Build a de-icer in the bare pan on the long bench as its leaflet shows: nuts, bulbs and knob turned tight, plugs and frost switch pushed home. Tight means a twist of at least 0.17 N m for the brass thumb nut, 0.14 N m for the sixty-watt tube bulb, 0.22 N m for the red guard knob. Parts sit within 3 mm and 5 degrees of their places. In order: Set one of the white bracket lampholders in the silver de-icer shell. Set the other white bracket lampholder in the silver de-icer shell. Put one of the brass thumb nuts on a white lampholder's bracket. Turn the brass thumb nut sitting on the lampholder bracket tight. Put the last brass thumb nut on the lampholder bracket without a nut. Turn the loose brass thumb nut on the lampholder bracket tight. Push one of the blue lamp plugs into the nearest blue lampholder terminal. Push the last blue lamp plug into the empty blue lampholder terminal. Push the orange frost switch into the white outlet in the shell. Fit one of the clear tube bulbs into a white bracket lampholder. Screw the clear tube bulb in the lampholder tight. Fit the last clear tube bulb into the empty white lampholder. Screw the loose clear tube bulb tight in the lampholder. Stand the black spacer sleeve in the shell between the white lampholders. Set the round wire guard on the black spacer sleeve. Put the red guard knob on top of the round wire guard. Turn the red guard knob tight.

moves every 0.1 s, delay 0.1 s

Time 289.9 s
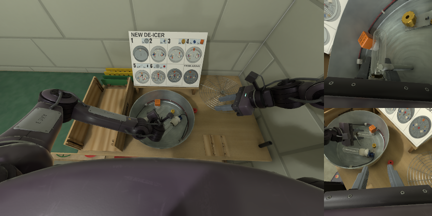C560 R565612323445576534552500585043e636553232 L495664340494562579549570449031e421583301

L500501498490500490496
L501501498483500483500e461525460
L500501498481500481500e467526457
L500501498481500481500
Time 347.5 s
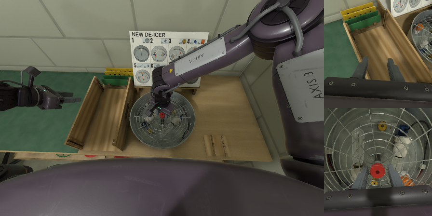C560 R505649327500600500417500555043e558528308 L408612331534577555585500448043e381524224

hold
R501499499500500500500
hold
hold
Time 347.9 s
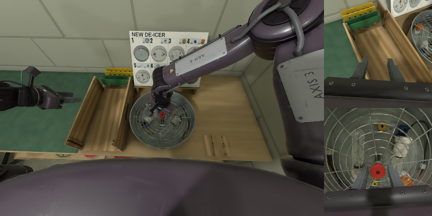C560 R505649327500600500417500555039e558528308 L408612331534577555585500448043e381524224

R500500499
hold
R500500499500500500495
R500500499500512500500
R500500499500534500500
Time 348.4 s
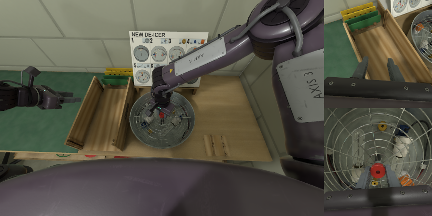C560 R505649327500600500421500561032e559529309 L408612331534577555585500448043e381524224

R500500499500549500500
R500500499500553501500
R500500499500554501500
R500500499500554500500
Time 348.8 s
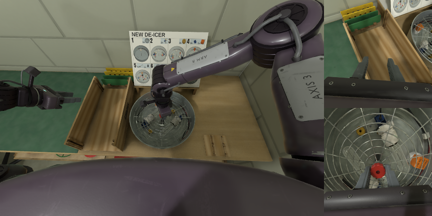C560 R505649327500600500487500599032e564536310 L408612331534577555585500448043e381524224

R500500499501554500500
R500500499501554501500
R500500499501554501500
R500500499500554500500
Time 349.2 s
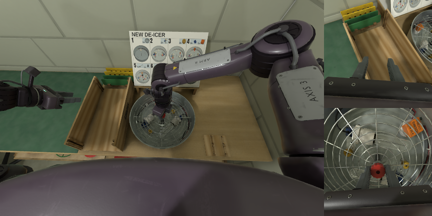C560 R505649327500600500564500577032e569544311 L408612331534577555585500448043e381524224

R500500499500554500500e505515501
R500500499501554500500
R500500499500554500500
R501500499500554501500
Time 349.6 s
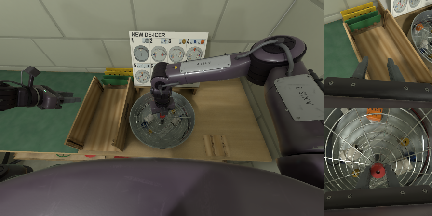C560 R505649327500600500600500505032e571551311 L408612331534577555585500448043e381524224

R501500499500553500500e503508499
R501500499500553500500e499502500
R500500499501554500500e498501500
R500500499500554500500e498501500
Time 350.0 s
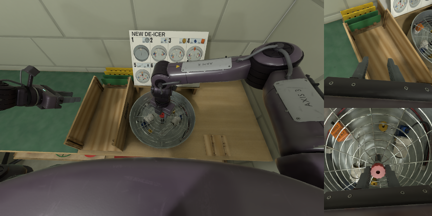C560 R505649327500600500571500430032e572553311 L408612331534577555585500448043e381524224

R500500499500553500500e498501500
R501500499501553500500e499500500
R501500499501553501500e498500501
R501500499500553500500e499501500
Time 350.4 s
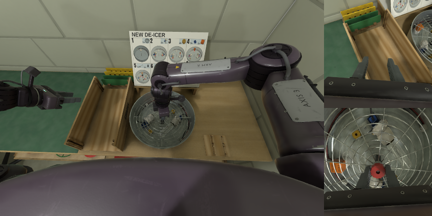C560 R505649327500600500498500400032e572553311 L408612331534577555585500448043e381524224

R501500499500554500500e499502500
R501500499501554500500e499501500
R501500499501553500500e499503500
R501500499501553500500e498501500
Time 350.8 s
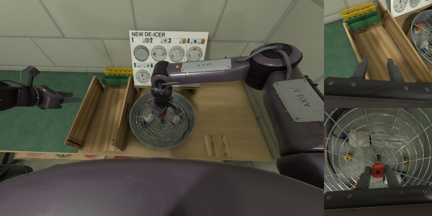C560 R505649327500600500425500434032e572553311 L408612331534577555585500448043e381524224

R501500499500553500500e499504500
R501500499500553500500
R501500499501541500500
R501500499500520500500
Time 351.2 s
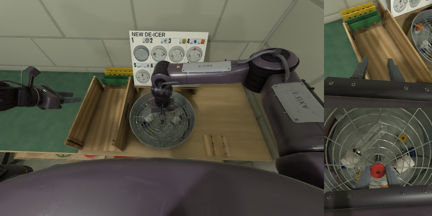C560 R505649327500600500400500502032e573557311 L408612331534577555585500448043e381524224

R501500499500505500500
Re496496501
hold
hold
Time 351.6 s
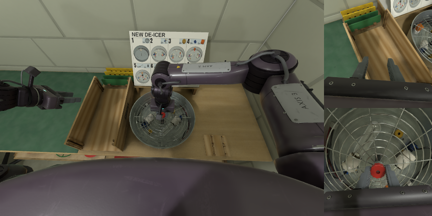C560 R505649327500600500400500507032e573556311 L408612331534577555585500448043e381524224

hold
R501500499500500500511
hold
hold
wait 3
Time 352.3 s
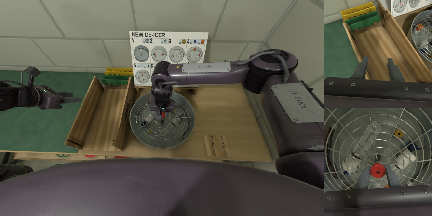C560 R505649327500600500400500507043e573556311 L408612331534577555585500448043e381524224

R501499498500487500500
R501499498500466500500
R501499499500452500500
R500499499500447500500e493485501
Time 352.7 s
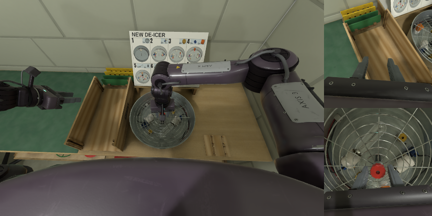C560 R505649327500600500404500472043e572554311 L408612331534577555585500448043e381524224

R501499499500447500500
R501500499500447500500
R501500499500447500500e494485501
R501499499500447501500
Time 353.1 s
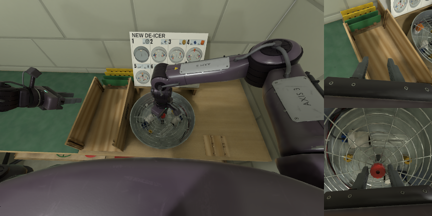C560 R505650327501600500455500411043e570548311 L408613331534577555585500448043e381525224

R501499499500447500500
R501499499500447500500e490482499
R501499499500446500500
R501499499500446500500
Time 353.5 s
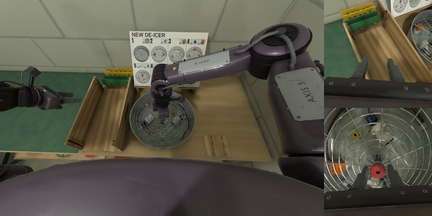C560 R505649327500600500535500406043e566539311 L408612331534577555585500448043e381524224

R501499499500447500500
R501499499500448500500e489484498
R501499499500447501500
R501499499500447501500e492490498
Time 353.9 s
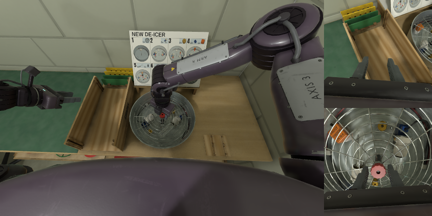C560 R505649327500600500592500462043e562533310 L408612331534577555585500448043e381524224

R501500498500447500500
R501499499500447500500e495498499
R501499499501447500500e501504501
R501499499501447500500e499500500
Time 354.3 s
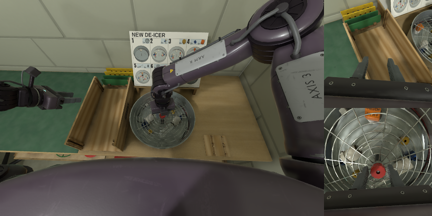C560 R505649327500600500591500542043e561531310 L408612331534577555585500448043e381524224

R501499499500447500500e497499500
R501499499499447500500e500503501
R501500499500447500500e501504501
R501500499500447500500e497500500
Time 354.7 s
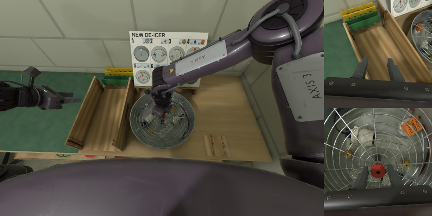C560 R505650327500600500531500595043e561532310 L408613331534577555585500448043e381525224

R501499499500447500500e498500500
R501499499500446500500e498500500
R501500498500447500500e497500500
R501499499500447500500e499501500
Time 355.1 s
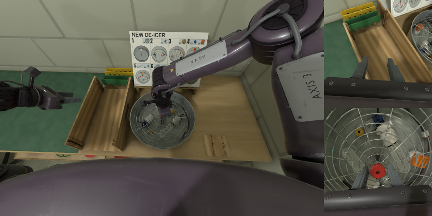C560 R505650327500600500451500587043e560531309 L408613331534577555585500448043e381524224

R501499499500459500500
R501499499500481500500
hold
hold
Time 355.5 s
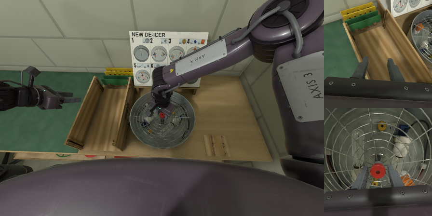C560 R505649327500600500417500555043e560530309 L408612331534577555585500448043e381524224

R501500499500500500485
hold
hold
hold
hold
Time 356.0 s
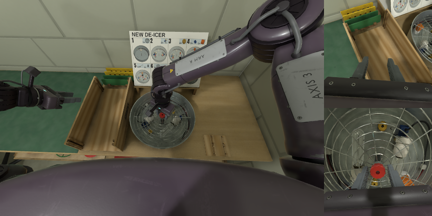C560 R505649327500600500417500555033e559530309 L408612331534577555585500448043e381524224

hold
hold
R501499499500500500495
R501499499500513500500
R500499499500534500500
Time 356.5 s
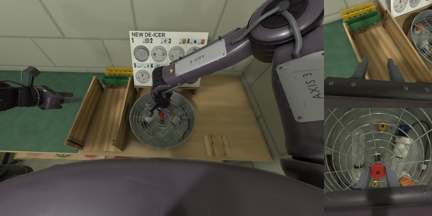C560 R505649327500600500421500562032e560531309 L408612331534577555585500448043e381524224

R501499499500548500500
R501499499500553501500
R501499499500554500500
R501499499500553500500
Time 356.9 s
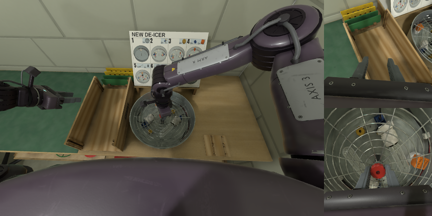C560 R505649327500600500488500599032e565538311 L408612331534577555585500448043e381524224

R501499499501553500500
R501499499501553500500
R501499499501553500500
R501499499500553500500
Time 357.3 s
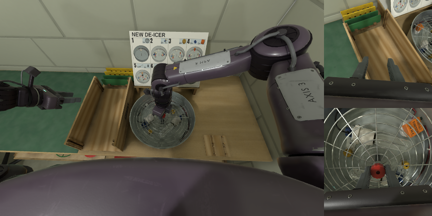C560 R505649327500600500564500577032e569546311 L408612331534577555585500448043e381524224

R501499499500553500500
R501499499501553500500
R501499499501553500500e501512500
R501499498500553500500
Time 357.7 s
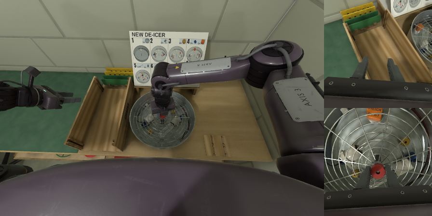C560 R505650327500600500600500505032e572552311 L408612331534577555585500448043e381524224

R501499498500554500500e499502500
R500499498500554500500
R500499499500553500500e498499500
R500499499501553500500e498499500
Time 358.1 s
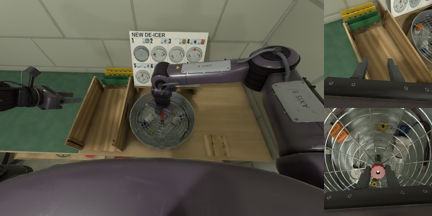C560 R505650327500600500571500430032e572554311 L408613331534577555585500448043e381524224

R500499499501553500500e499500500
R500499499500553500500e499502500
R500499499500553501500e497499501
R500499499501553501500e499501500
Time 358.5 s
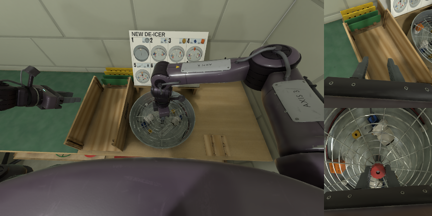C560 R505649327500600500498500400032e572553311 L408612331534577555585500448043e381524224

R500499499501554500500e498499500
R500499499500554500500e499502500
R500499499500553500500e499500500
R500499499501553500500e499502500
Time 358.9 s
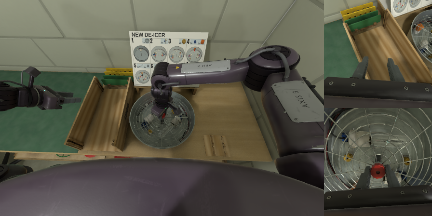C560 R505649327500600500425500434032e572554311 L408612331534577554585500448043e381524224

R500499499501553500500
R500499499500553500500
R501499499500541500500e500509499
R501499499500519500500
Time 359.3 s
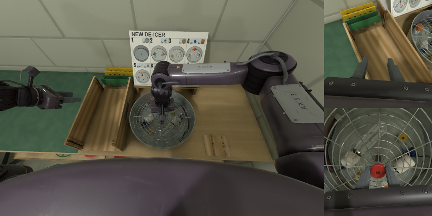C560 R505650327500600500400500502032e573558310 L408612331534577555585500448043e381524224

hold
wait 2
R501499499500500500511
hold
hold
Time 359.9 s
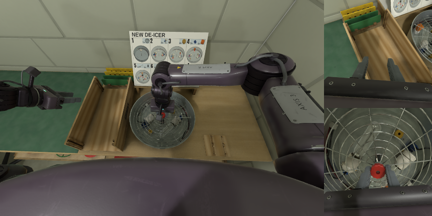C560 R505650327500600500400500507032e573558311 L408613331534577555585500448043e381524224

hold
hold
hold
R501500499501488500500
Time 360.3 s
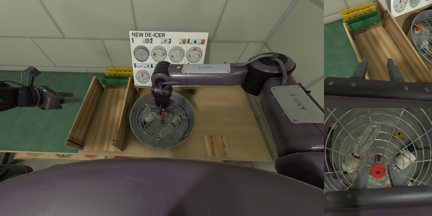C560 R505650327500600500400500506043e573558310 L408613331534577555585500448043e381524224

R501500499501466500500
R501499498500451500500e495486502
R500499498500447500500
R501499499500447500500
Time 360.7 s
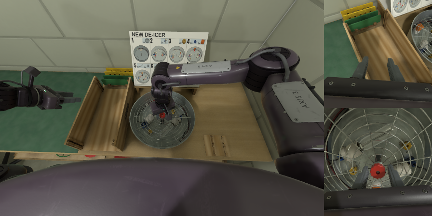C560 R505649327500600501417500444043e572553311 L408612331534577555585500448043e381524224

R501499499500447500500
R501499499500447500500e492483501
R501499499500447500500
R501499499500447500500
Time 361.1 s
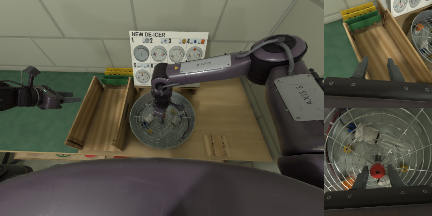C560 R505649327500600500484500401043e570546311 L408612331534577555585500448043e381524224

R501500499500447500500
R501499499500447500500e490484500
R501499499500447500500
R501499499500447500500
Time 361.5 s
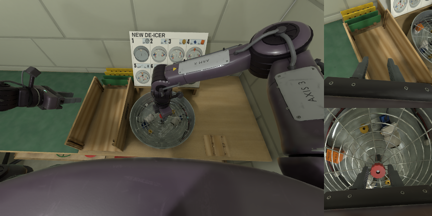C560 R505651327500600500562500421043e566541311 L408613331534577555585500448043e380525224

R501500499500447500500e487482497
R501499499500447500500
R501498499500447500500
R501499499500447501500e492491498
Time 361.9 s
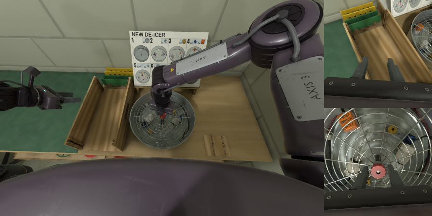C560 R505649327501600500600499492043e561532310 L408612331534577555585500448043e381524224

R502500499500447501500e495495499
R501499499500447500500e497499500
R501499499501447500500e500504501
R501500499501447500500e501504501
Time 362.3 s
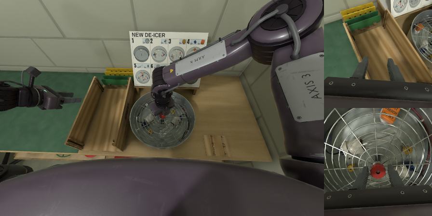C560 R505650327500600500574500568043e561532310 L408613331534577555585500448043e381525224

R501500498500447500500e497500500
R501499499500447500500e498500500
R501499499500447500500e498501500
R501499499500447500500e498501500
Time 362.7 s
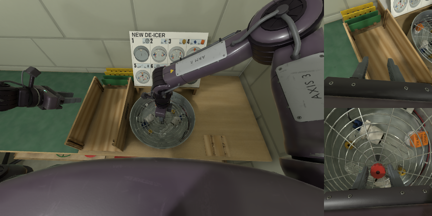C560 R505650327500600500501500600043e561531309 L408613331534577555585500448043e381524224

R501499499500447500500e498501500
R501499499500447500500e497500500
R501499499500447500500e497500500
R501499499500459500500
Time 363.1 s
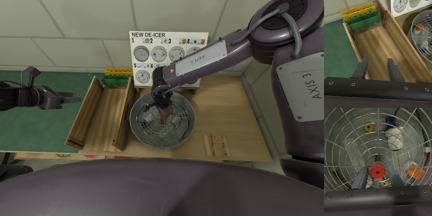C560 R505650327500600500427500569043e560531309 L408613331534577555585500448043e381524224

R501500499500481500500
R501499499500495500500
hold
R501500499500501500485
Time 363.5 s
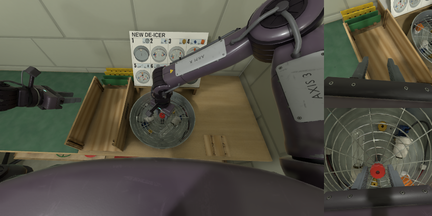C560 R505650327500600500416500555043e559530309 L408613331534577555585500448043e381524224

R501500499
hold
hold
hold
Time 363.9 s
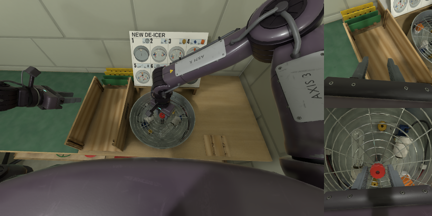C560 R505650327500600500417500556033e559530309 L408613331534577555585500448043e381524224

hold
hold
R501499499500500500495
R501499499500512500500
R501499499500534500500
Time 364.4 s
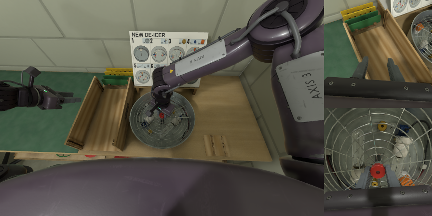C560 R505650327500600500421500562032e560531309 L408613331534577555585500448043e381525224

R501499499500548500500
R501499499500552500500
R501499499500553500500
R501499499500553500500
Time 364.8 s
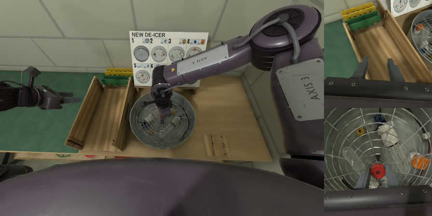C560 R505650327500600500487500599032e565538311 L408613331534577555585500448043e381524224

R501499499500553500500
R501499499500554500500
R501499499501553500500e506514501
R501499499501553500500
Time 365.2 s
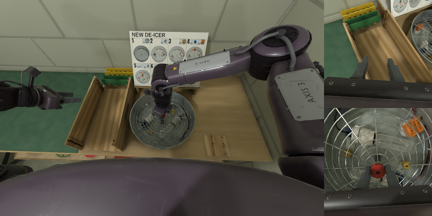C560 R505650327500600500564500577032e569545311 L408613331534577555585500448043e381524224

R501500499500553500500
R501500499500553500500
R501500499500553500500
R501500499500553500500e503513499
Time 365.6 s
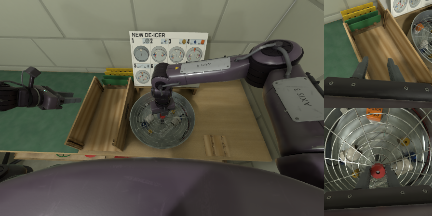C560 R505650327500600500600500505032e572553311 L408613331534577555585500448043e381525224

R501500499501553500500e499503500
R501500499501553500500e499501500
R500500499500554500500e498500500
R500500499500554500500e498502500
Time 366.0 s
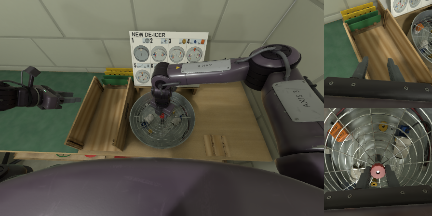C560 R505650327500600500571500430032e572553311 L408612331534577555585500448043e381524224

R500500499500553500500e498500500
R500500499500553500500e498501500
R500500499500553500500e498499500
R500500499500553500500e498501500
